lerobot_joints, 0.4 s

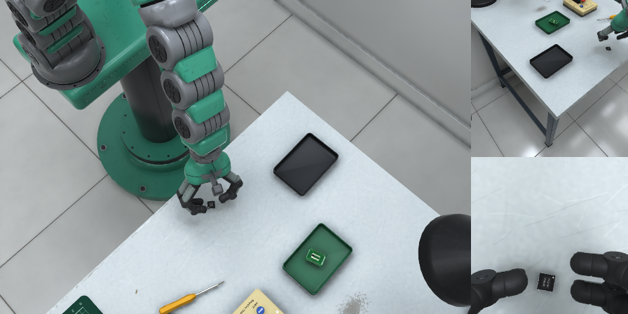R joints 0 6 -14 30 19 8 111, 590 -240 896, 31 -25 -92, -42 -90 11, 31, tips 0 -25 129, 12 23 131, -12 23 131. L joints 29 -6 23 34 1 14 26, 444 191 1142, 57 -52 -64, -67 -74 0, 126, tips 0 75 145, 12 -74 147, -12 -74 147. Camera 884 -450 1963, -29 28 -92, 71 70 -1
{"right_j1.pos": -0.2, "right_j2.pos": 6.2, "right_j3.pos": -14.0, "right_j4.pos": 29.9, "right_j5.pos": 18.9, "right_j6.pos": 8.4, "right_j7.pos": 111.0, "right_grip.pos": 24, "right_thumb_x.pos": 0.0, "right_thumb_y.pos": -24.6, "right_thumb_z.pos": 129.4, "right_index_x.pos": 11.5, "right_index_y.pos": 23.0, "right_index_z.pos": 130.7, "right_middle_x.pos": -11.5, "right_middle_y.pos": 23.0, "right_middle_z.pos": 130.5, "left_j1.pos": 28.7, "left_j2.pos": -6.2, "left_j3.pos": 23.0, "left_j4.pos": 33.9, "left_j5.pos": 1.4, "left_j6.pos": 14.0, "left_j7.pos": 25.6, "left_grip.pos": 100, "left_thumb_x.pos": 0.0, "left_thumb_y.pos": 75.2, "left_thumb_z.pos": 145.4, "left_index_x.pos": 11.5, "left_index_y.pos": -74.1, "left_index_z.pos": 146.5, "left_middle_x.pos": -11.5, "left_middle_y.pos": -74.1, "left_middle_z.pos": 146.5}

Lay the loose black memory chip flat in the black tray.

{"right_j1.pos": -1.7, "right_j2.pos": 7.3, "right_j3.pos": -14.2, "right_j4.pos": 30.8, "right_j5.pos": 20.4, "right_j6.pos": 6.5, "right_j7.pos": 112.0, "right_grip.pos": 19, "right_thumb_x.pos": 0.0, "right_thumb_y.pos": -23.2, "right_thumb_z.pos": 129.1, "right_index_x.pos": 11.5, "right_index_y.pos": 20.9, "right_index_z.pos": 130.8, "right_middle_x.pos": -11.5, "right_middle_y.pos": 20.9, "right_middle_z.pos": 130.6, "left_j1.pos": 28.7, "left_j2.pos": -6.2, "left_j3.pos": 23.0, "left_j4.pos": 33.9, "left_j5.pos": 1.4, "left_j6.pos": 14.0, "left_j7.pos": 25.6, "left_grip.pos": 100, "left_thumb_x.pos": 0.0, "left_thumb_y.pos": 75.1, "left_thumb_z.pos": 145.4, "left_index_x.pos": 11.5, "left_index_y.pos": -74.1, "left_index_z.pos": 146.5, "left_middle_x.pos": -11.5, "left_middle_y.pos": -74.1, "left_middle_z.pos": 146.5}
